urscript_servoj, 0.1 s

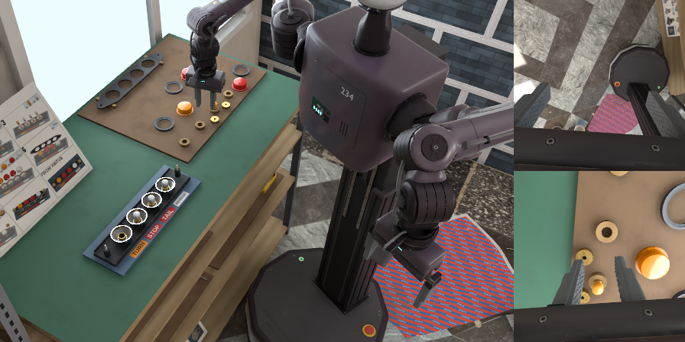R joints 79 130 -106 126 -65 -8 45, 153 -491 92, 0 0 -100, 62 -78 0, 34. L joints 13 139 2 119 -77 50 120, 339 382 409, 0 0 -100, 0 -100 0, 110. Torso joints 825. Base. Camera 889 632 1247, -44 -51 -74, -79 61 5
servoj([1.3740, 2.2762, -1.8514, 2.2019, -1.1395, -0.1409, 0.7771]) # right
rq_move(175) # right
servoj([0.2266, 2.4301, 0.0376, 2.0825, -1.3439, 0.8735, 2.1018]) # left
rq_move(0) # left
set_torso([0.825])
set_base([0.000, 0.000, 0.0000])

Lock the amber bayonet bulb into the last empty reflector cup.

servoj([1.3413, 2.3838, -1.8915, 2.1408, -1.0744, -0.1039, 0.5346]) # right
servoj([0.2224, 2.4328, 0.0410, 2.0784, -1.3438, 0.8758, 2.1012]) # left
set_torso([0.824])
set_base([0.000, 0.000, 0.0001])
